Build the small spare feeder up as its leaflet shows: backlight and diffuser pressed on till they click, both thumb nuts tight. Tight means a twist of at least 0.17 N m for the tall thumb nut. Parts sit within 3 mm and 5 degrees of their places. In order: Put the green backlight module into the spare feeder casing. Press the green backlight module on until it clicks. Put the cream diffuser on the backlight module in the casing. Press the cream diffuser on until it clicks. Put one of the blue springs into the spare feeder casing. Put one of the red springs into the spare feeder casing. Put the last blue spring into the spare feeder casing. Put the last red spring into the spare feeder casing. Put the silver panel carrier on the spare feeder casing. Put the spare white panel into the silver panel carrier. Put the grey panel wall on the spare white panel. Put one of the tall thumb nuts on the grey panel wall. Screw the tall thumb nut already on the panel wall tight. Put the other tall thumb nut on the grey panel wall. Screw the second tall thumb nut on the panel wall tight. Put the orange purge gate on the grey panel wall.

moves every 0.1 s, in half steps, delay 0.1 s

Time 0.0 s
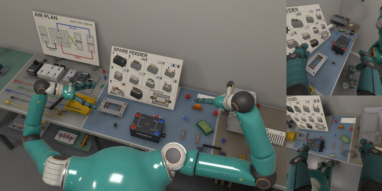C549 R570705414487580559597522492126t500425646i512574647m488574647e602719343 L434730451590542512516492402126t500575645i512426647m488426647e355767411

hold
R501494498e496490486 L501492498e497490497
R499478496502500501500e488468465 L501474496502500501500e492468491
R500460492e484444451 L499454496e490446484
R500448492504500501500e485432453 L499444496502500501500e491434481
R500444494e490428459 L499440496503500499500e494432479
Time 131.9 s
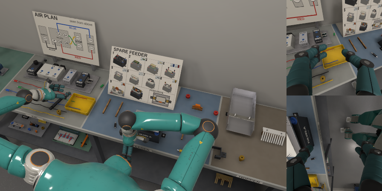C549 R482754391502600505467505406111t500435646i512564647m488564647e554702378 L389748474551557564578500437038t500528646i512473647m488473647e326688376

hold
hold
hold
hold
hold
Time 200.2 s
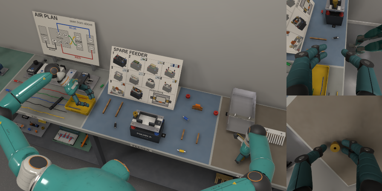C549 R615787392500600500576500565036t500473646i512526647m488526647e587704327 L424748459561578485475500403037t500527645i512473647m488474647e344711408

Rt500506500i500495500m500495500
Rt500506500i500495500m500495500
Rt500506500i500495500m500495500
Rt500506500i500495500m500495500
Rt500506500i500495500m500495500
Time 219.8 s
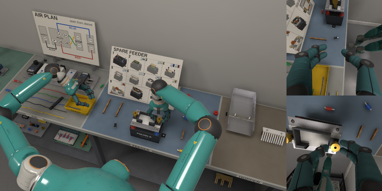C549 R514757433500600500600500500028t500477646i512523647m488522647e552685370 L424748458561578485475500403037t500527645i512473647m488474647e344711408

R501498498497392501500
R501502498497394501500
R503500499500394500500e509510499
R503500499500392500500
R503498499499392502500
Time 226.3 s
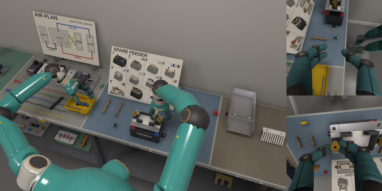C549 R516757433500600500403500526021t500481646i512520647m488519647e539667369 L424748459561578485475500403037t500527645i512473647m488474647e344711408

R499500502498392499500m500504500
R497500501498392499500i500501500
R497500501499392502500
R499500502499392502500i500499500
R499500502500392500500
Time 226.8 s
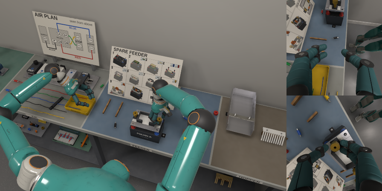C549 R515757433500600500426500432029t500477646i512523647m488522647e545673370 L424748459561578485475500403037t500527645i512473647m488474647e344711408

R497500501500392500500e510516501
R497500501498392499500
R497500501500392500500
R498504499500392500500
R498500499500392500500
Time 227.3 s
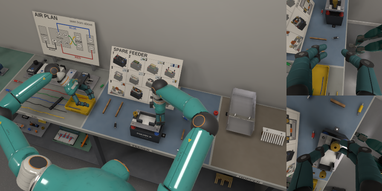C549 R515757433500600500518500402028t500477646i512522647m488522647e548678370 L424748458561578484475500403037t500527645i512473647m488474647e344711408

R496500499498392499500
R497500497497392501500e508512500
R499500497499392502500
R499500497500392500500
R501498498500392500500
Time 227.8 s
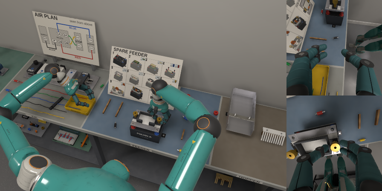C549 R515757433500600500593500463028t500477646i512522647m488522647e551683370 L424748459561578484475500403037t500527645i512473647m488474647e344711408

R501500498500392500500
R501502498498392499500e506512500
R501500498498392499500
R500498500499392502500
R501500498499392502500
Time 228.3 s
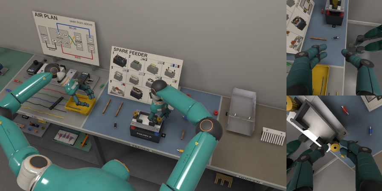C549 R515757432501600500581500559028t500477646i512522647m488522647e554687371 L424748459561578485475500403037t500527645i512473647m488474647e344711408

R501500498500392500500e504510499
R501500498500390500500
R502500501500396500500
R502502501498418499500
R502500501498444499500
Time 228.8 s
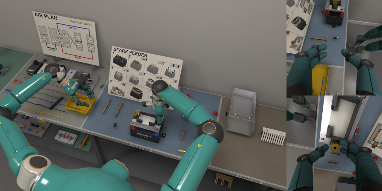C549 R515757432500600500498500600028t500477646i512522647m488522647e556691370 L424748458561578484475500403037t500527645i512473647m488474647e344711408

R500500500500470500500
hold
hold
hold
Rt500506500i500495500m500495500
hold
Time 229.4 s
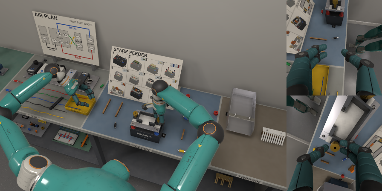C549 R515757432500600500479500598028t500477646i512522647m488522647e556692370 L424748459561578485475500403037t500527645i512473647m488474647e344711408

Rt500506500i500495500m500495500
Rt500506500i500495500m500495500
Rt500501500i500495500m500499500
Rt500503499i500499500m500498500
Rt500509496i500495497m500494497
Rt500515494i500491496m500489496
R500500500500510500500m500490496
R500500500500528500500
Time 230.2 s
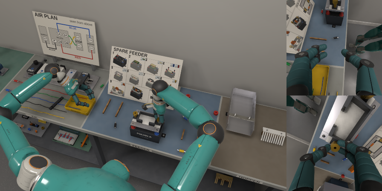C549 R515757432500600500481500598015t500484646i512516646m488517646e556692370 L424748458561578485475500403037t500527645i512473647m488474647e344711408

R497500501500556500500i500491497m500490497e496488499
R497500501500586500500
R497500501500604500500t500514494m500489496
R497500501500608500500t500516493i500489496m500488496
R499500502501608498500t500517492i500488495m500487495e492482500
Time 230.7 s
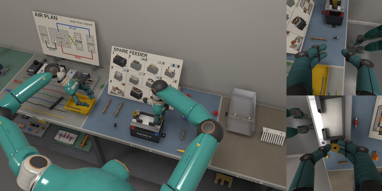C549 R515757432500600499547500588015t500484646i512516646m488517646e555690371 L424748458561578485475500403037t500527645i512473647m488474647e344711408

R499500502503608499500i500487495m500486495
R499500502502610501500
R499500502500610500500
R501500503500610500500e489482501
R501500503500610500500
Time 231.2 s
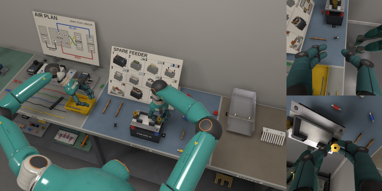C549 R515757433500600500600500497015t500484645i512516646m488517646e553685371 L424748459561578485475500403037t500527645i512473647m488474647e344711408

R501500503500610500500
R501500503501608498500
R502500501501610498500
R502500501502608501500e489478496
R502500501502610501500
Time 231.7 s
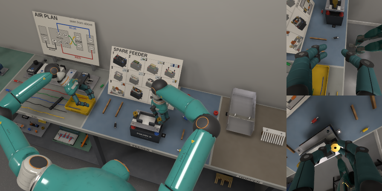C549 R515757433500600500550500414015t500484645i512516646m488517646e550681370 L424748459561578484475500403037t500527645i512473647m488474647e344711408

R502500501501610498500
R502500501500608500500
R503500499500610500500
R503500499500610500500
R503500499501610498500e482476498
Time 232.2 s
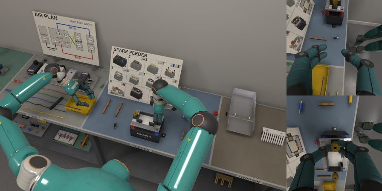C549 R515757433500600500453500412015t500484645i512516646m488517646e547676370 L424748459561578484475500403037t500527645i512473647m488474647e344711408

R502500501501610498500
R501500498501608498500
R501500498502610501500
R501500498502610501500
R501500498501610498500e473474500
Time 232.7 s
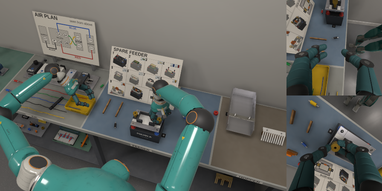C549 R516757432500600500400500494015t500484645i512516646m488517646e542670369 L424748458561578485475500403037t500527645i512473647m488474647e344711408

R501500498501608498500
R500500500500596500500
R502498501500570500500
R502500501500542500500
R502500501500518500500
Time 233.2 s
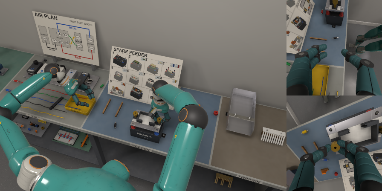C549 R515757432500600500423500563015t500484645i512516646m488517646e537666369 L424748458561578485475500403037t500527645i512473647m488474647e344711408

hold
hold
R502498501501496498500t500513495i500490497m500490497
R502498501501490498500t500504499i500497499m500496499
R501500503500472500500t500499500i500501500m500501500
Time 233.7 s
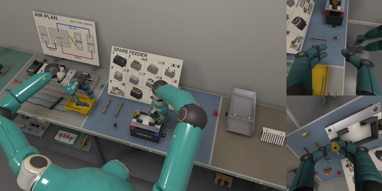C549 R515757432500600500422500563016t500484645i512516646m488517647e537665369 L424748458561578485475500403037t500527645i512473647m488474647e344711408

R501500503500452500500t500498500i500502500m500502500
R501500503500426500500t500497500i500503500m500503500
R502500501498404499500t500496500i500503500m500505500
R500500500498394499500t500497499i500502499m500503499
R499500502497392501500
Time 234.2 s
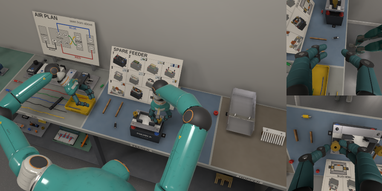C549 R516757433500600500400500506024t500480646i512520647m488521647e541669369 L424748459561578485475500403037t500527645i512473647m488474647e344711408

R497502501497392501500t500498500i500501500m500501500e516520503
R499500502500392500500
R497498503500392500500
R497500501499392502500
R497502501499392502500
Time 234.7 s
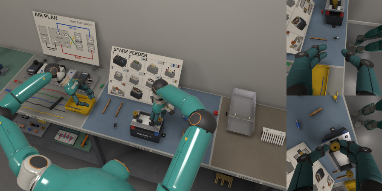C549 R515757433500600500442500419027t500477645i512522646m488522646e546674370 L424748458561578485475500403037t500527645i512473647m488474647e344711408

R498502499500392500500
R498500499500392500500e508514500
R497498501500392500500
R498500499500392500500
R498504499498392499500
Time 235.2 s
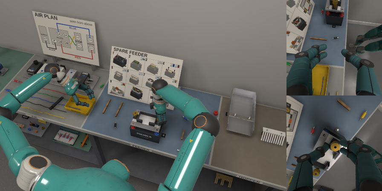C549 R515757433500600500537500407027t500477646i512522646m488522646e549679370 L424748458561578485475500403037t500527645i512473647m488474647e344711408

R498500499498392499500
R496500499499392502500
R499500497499392502500e509510499
R499500497500392500500
R501498498500392500500
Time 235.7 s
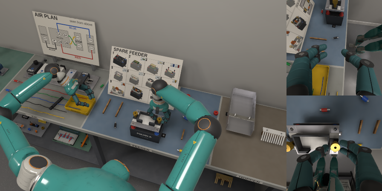C549 R515757433500600500598500482027t500477646i512522646m488522646e552684371 L424748458561578485475500403037t500527645i512473647m488474647e344711408

R501500496500392500500
R501500498500392500500
R501500498498392499500
R500500500499392502500e504510499
R501500498499392502500
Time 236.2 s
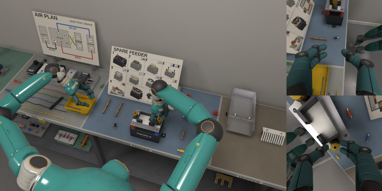C549 R515757432500600500560500580027t500477646i512522646m488522646e555689370 L424748459561578485475500403037t500527645i512473647m488474647e344711408

R503498499500392500500
R503502499498396499500
R502500501500418500500
R502500501500442500500
R500500500500470500500
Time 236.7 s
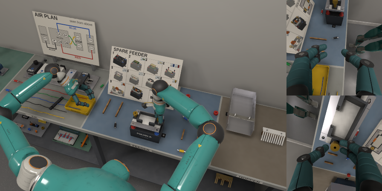C549 R515757432500600500487500599027t500477646i512522646m488522646e556692370 L424748459561578484475500403037t500527645i512473647m488474647e344711408

R498500499500490500500
hold
hold
Rt500504500i500496500m500496500
Rt500505500i500495500
Rt500505500i500495500m500495500
